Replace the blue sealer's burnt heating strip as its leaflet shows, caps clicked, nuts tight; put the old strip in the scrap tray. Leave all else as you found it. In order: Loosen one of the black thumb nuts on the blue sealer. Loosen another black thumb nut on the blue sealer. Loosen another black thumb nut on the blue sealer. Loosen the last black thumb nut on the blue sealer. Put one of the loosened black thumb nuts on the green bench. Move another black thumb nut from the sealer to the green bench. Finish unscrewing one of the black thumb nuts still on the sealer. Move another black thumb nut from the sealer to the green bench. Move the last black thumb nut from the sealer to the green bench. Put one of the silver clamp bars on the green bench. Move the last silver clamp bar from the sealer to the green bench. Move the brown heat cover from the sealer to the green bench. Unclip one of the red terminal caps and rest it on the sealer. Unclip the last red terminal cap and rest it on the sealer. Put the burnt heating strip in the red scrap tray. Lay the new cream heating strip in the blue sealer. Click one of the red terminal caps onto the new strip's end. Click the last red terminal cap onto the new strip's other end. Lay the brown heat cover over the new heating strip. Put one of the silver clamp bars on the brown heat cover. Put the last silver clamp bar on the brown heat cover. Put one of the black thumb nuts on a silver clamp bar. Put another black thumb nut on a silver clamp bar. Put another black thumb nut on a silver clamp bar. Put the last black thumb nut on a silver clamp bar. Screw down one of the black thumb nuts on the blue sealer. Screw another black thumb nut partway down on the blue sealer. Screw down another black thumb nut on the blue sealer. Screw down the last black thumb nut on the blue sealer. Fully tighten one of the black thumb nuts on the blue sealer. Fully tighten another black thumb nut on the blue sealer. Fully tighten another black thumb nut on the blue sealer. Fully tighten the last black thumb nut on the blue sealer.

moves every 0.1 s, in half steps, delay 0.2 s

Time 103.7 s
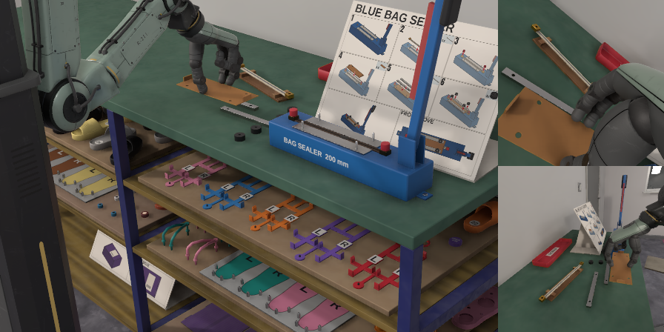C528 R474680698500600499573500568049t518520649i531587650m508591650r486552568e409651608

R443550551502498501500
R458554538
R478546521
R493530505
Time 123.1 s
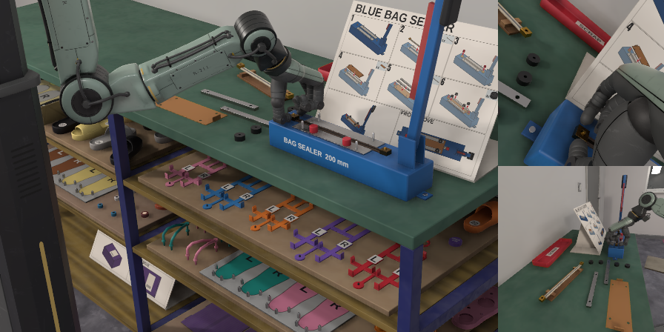C528 R521689658500600500573500568010t522535629i524577630m508552589r487549580e420652620

Ri500496501
Ri500495500
Ri501495500
Ri501495500
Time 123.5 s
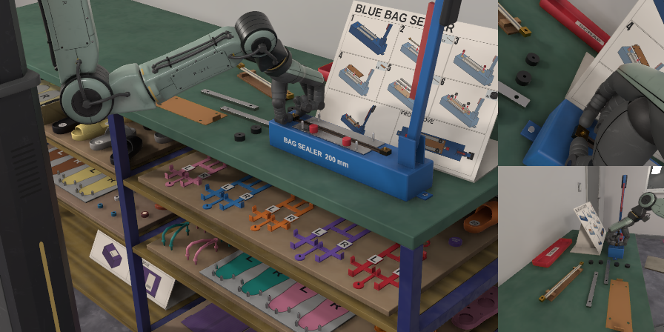C528 R521689658500600500573500568006t522537629i524572630m508552589r487549580e420652620

Rt500502499i500499500
Rt500505498i500499498m500500498r500500498
R499498502t501507497i501497497m500500496r500500496
R500494500i501495497
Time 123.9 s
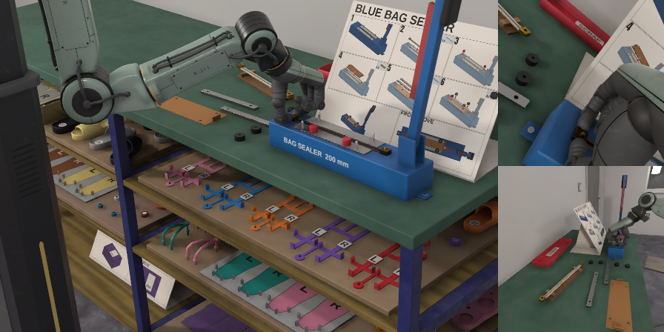C528 R521689658500600500573500568005t522536629i525567630m508552589r487549580e420652620

R500488500t501506498i501493498m500500496r500500496
R500482500m500500496r500500497
R500480500i501493497m500500496r500500497
R500484500m500500496r500501497
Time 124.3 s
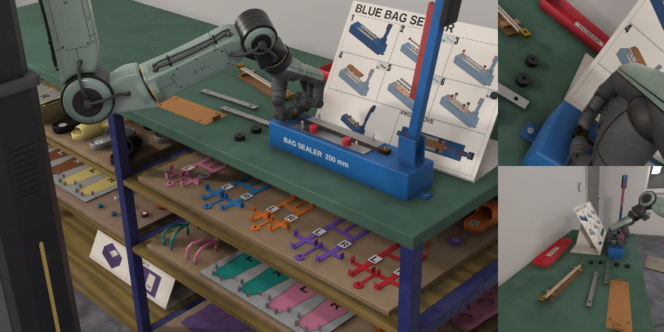C528 R521687658500600500573500568003t523538628i525568630m508552585r487549575e420652620

R503490503
R503496505m500500496r500501497
R503500505
R503504505m500501497r500501497
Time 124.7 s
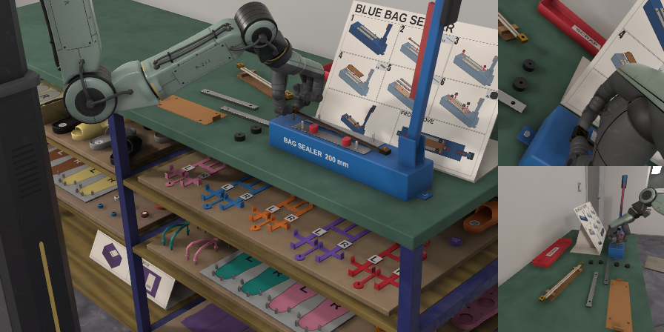C528 R521684659500600500573500568003t523538628i524568631m508552580r487549572e421652621

hold
R500502500
R500502500t500506498m500501499r500501499
hold
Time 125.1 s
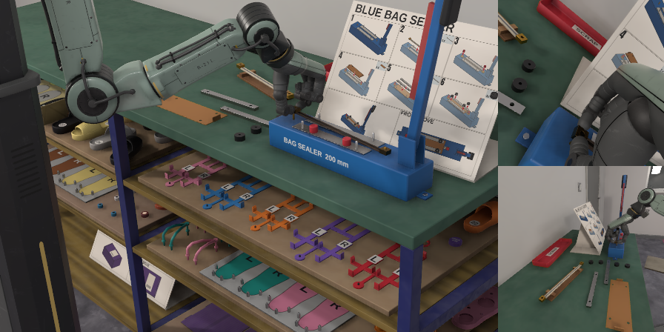C528 R522685659500600500573500568004t523538628i524568631m508553576r487551568e422652621

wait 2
Rt500503499i500497498
R500502500t501500500i500499500
Rt500499500i500501500
hold
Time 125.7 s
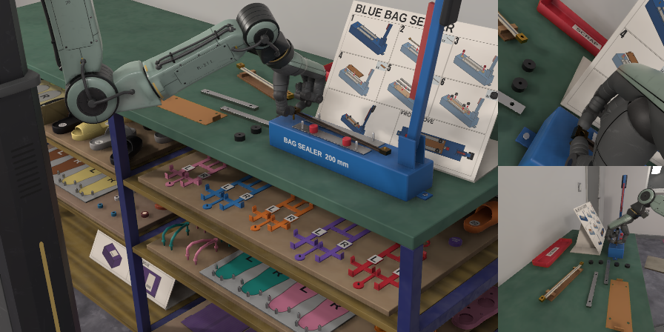C528 R522685659500600500573500568004t522538629i524568631m508554576r487551567e422652621

R500500500t500498500i500501500
Ri500501500
Rt500495500i499505500m500500501r500500501
Rt500495500i499509499m500499506r500498506
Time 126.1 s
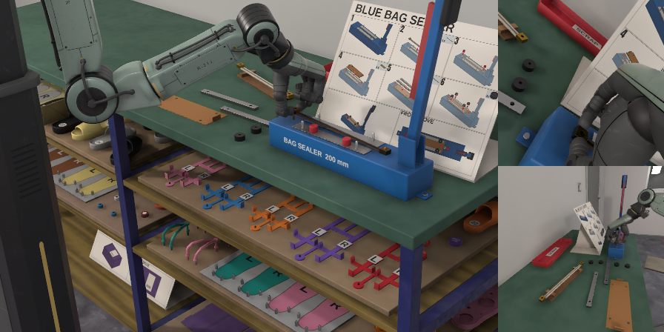C528 R522685659500600500573500568006t522536629i524569631m508554576r487551567e422652621

R500498500t500497500m500499507r500497508
R500494500t500501500m500500507r500497508
R500486500t500503500i500501500m500500507r500499506
R503480497t500502500i500498500m500499507r500500505
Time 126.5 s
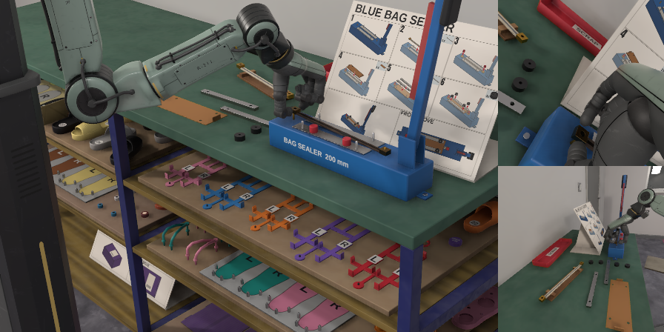C528 R522685659500600500573500568015t522531629i523577630m508553581r487549573e422652621

R514476483t500504500
R531478466501502498500t500502499m500500502r500500501
R547488448t500501500
R560498436501502498500t500499500
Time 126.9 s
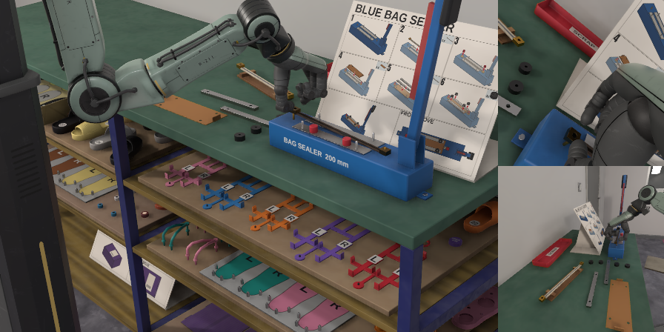C528 R523681658500600500573500568012t522534629i523577630m508552589r487548580e424652621

R563506432501502498500t500502499i500497499m500500499r500500499
R559512434501502498500t500501500i500500501m500500501r500501500
R546520447t500501500i500499500m500500501r500501500
R532524464500502497500i500501501r500500501
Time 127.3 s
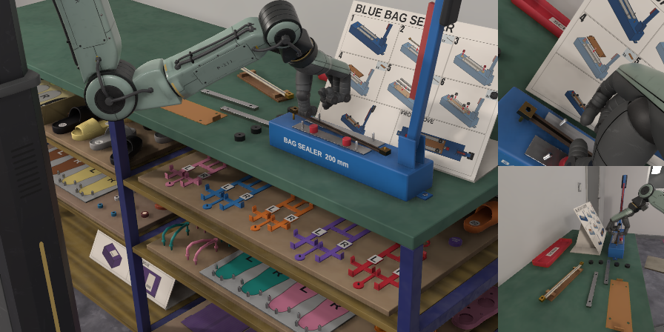C528 R535680645501600502574498567010t522535628i524576630m508552589r487548579e434651620

R517520483
R504516495
hold
R499504502
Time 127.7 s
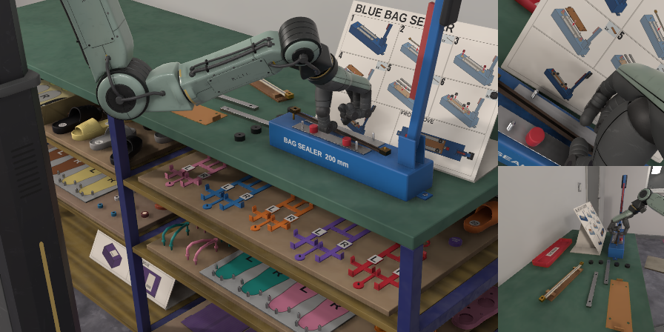C528 R543685636502600503575497566009t522536628i524576631m508552590r487549580e439650618

hold
hold
hold
R497504500
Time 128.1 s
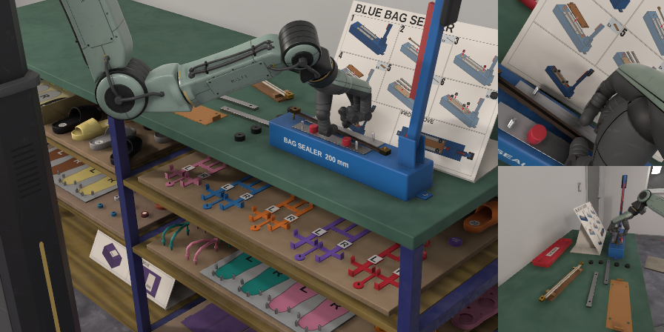C528 R543686636503600502575497566009t522536628i524576631m508552590r487548580e439650618

R497506500t500501501i500498500
R499506502t500505501i501495500
R500504500t500505500i501495500
Ri501494500
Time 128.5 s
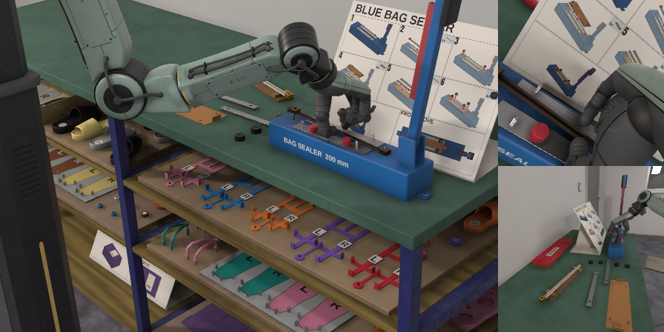C528 R542687636503600502575497566008t522537629i524575631m508552590r487548580e438650618

Ri500495500
Rt500502500i500495500
Rt500503500i500494500
Rt500500499i500498499r500500499
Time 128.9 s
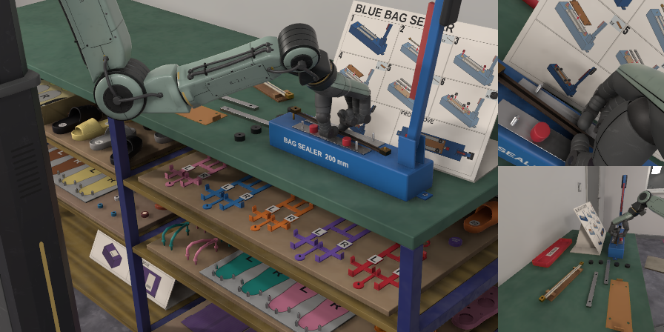C528 R542687636502600502575497566000t522541629i525568631m508552590r487548580e438650618

Rt501502498i501497497m500500497r500500497
Rm500499496r500500496
Rt500505498i501496498
Rt500504499m500500496r500500496
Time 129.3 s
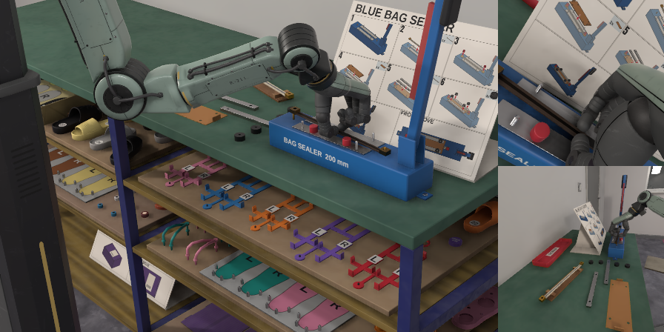C528 R542687636503600502575497566000t523541628i525566630m508552588r487549578e438650618

Rm500500496
R500498500m500500496r500500497
R500494500m500500497r500501497
R500490500
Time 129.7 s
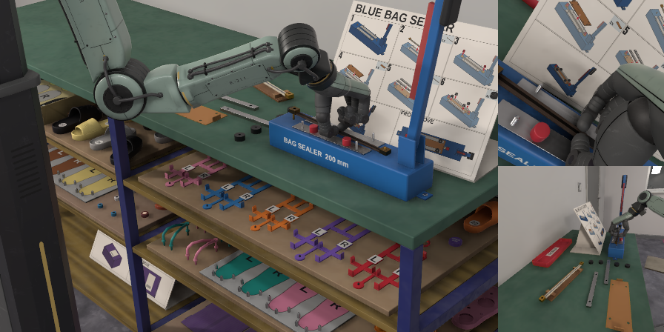C528 R542687636502600502575497566000t523542628i525566631m508552583r487549574e438650618

R500488500m500501498r500501498
R500486500
R500482500
R500476500
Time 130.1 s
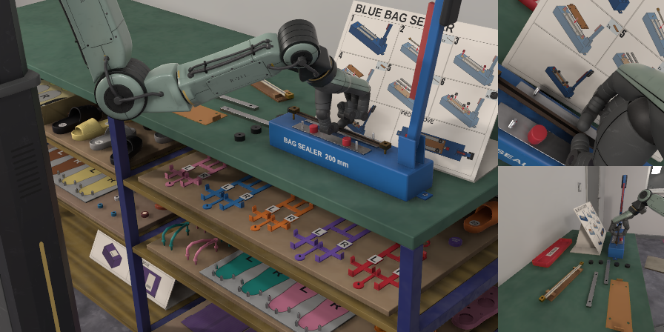C528 R542685636503600502575497566000t523542629i525566631m508553580r487550571e439650618

R500470500t501506498i501496499m500501498r500501499
R499466502
R500464500t501506497i500496499m500501497r500501498
R500476500
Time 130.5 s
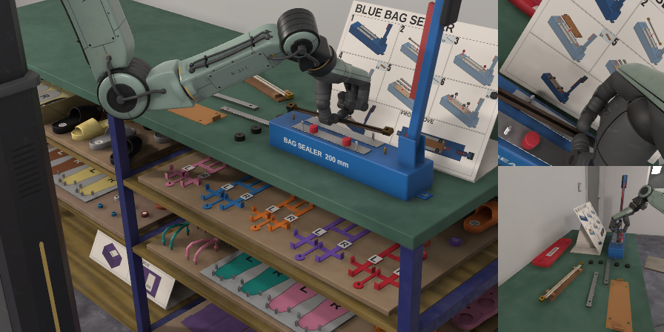C528 R542679636503600502575497566000t522542629i525565631m508553579r487550570e440650618

hold
hold
Rm500500499r500501499
R497498503
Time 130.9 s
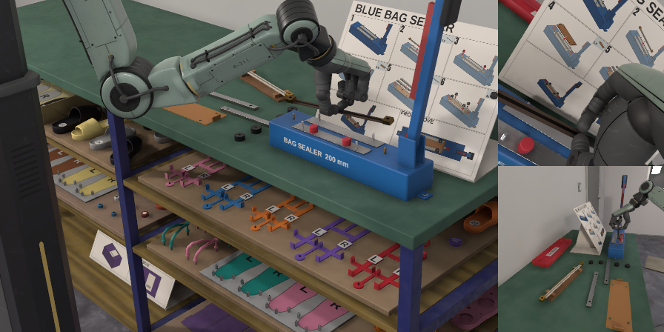C528 R542675636503600502575497566000t522542629i525565631m508554576r487551568e441649618

R489492517500502500500
R475486537498504499500
R458488561498506499500
R443494580498506499500
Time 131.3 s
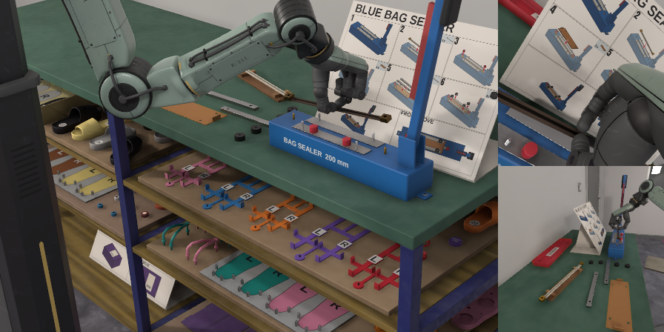C528 R541674639503600502575497566000t522542629i525565631m508554576r487552568e441649618

R439500587497506497500
R441504591498506499500
R445506592498506499500
R447506594498506499500
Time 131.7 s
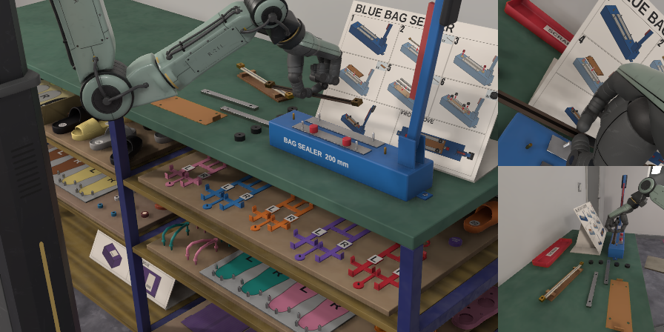C528 R530673654504600500578497562000t522542629i525565631m508554576r487552568e430651621

R449506595498506499500
R452508597498506499500
R458510600498504499500
R466510602500504497500
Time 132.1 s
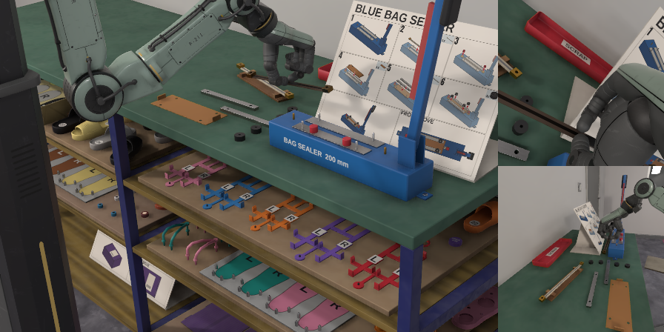C528 R517675678505600497582497558000t522542629i525565631m508554576r487552568e422652622

R477508605498506499500
R488506606498506499500
R507504606497504497500
R526502601497504497500
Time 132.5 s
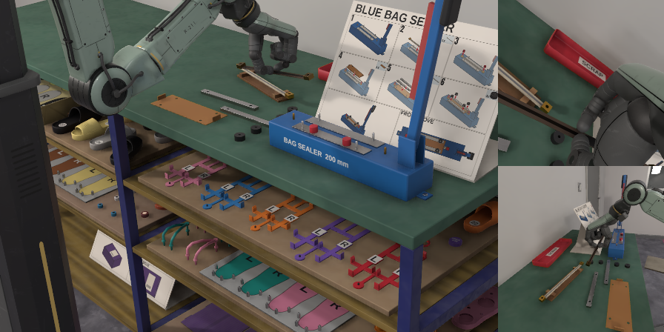C528 R511677701507600494584497554000t522542629i525565631m508554576r487552568e425652627

R550496590497502497500
R571492574497500497500
R589488555498500496500
R599484540498498496500
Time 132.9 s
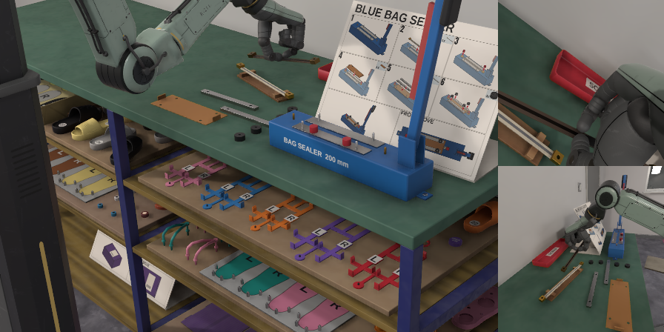C528 R517677720508599491585498552000t522542629i525565631m508554576r487552568e436648643

R605484526t502506496i501497499
R609486519500498497500
R610490510498496496500
R610494504
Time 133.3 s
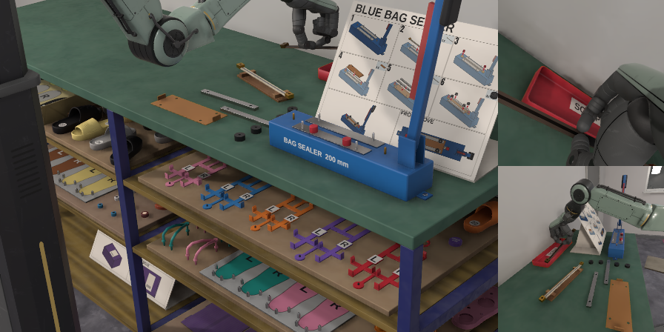C528 R541674731510599488585498553000t522542629i525565631m508554576r487552568e452639656

R607504499500498497500
R599516496498498496500
R575530494
R546540494500498497500
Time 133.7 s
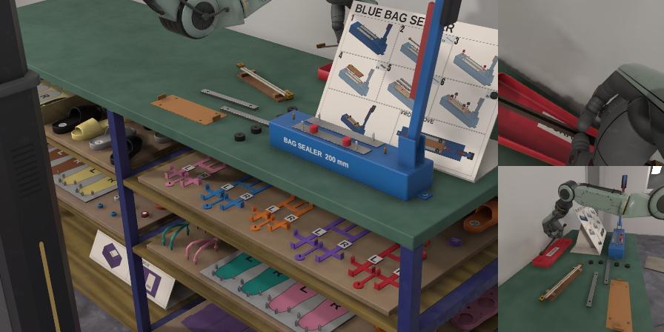C528 R564674732511598486584498554000t522542628i525566632m508554576r487552568e468627664

R522532492
R508514494
hold
R503502497501500498500
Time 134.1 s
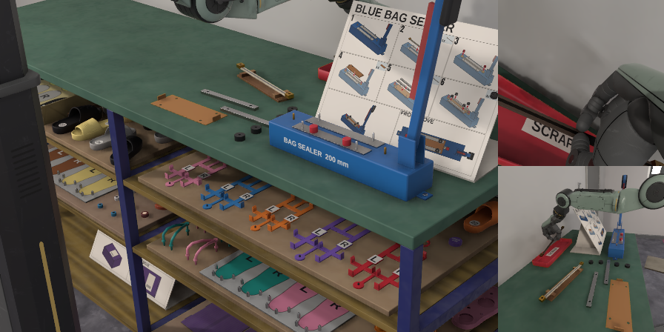C528 R573681732512598485583498555000t522542628i525566632m508554576r487552568e475620666

R503500497
hold
R500500500
R500510500
